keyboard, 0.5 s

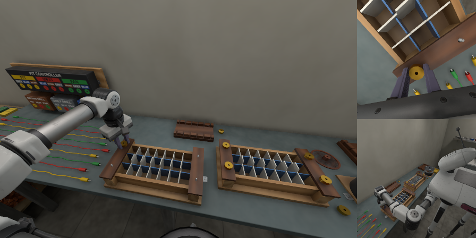R -240 453 394, 0 100 0, -55 0 -84, 29. Base. Camera 1410, 0 63 78, 100 0 0

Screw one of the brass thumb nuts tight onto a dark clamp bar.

> e56 x29
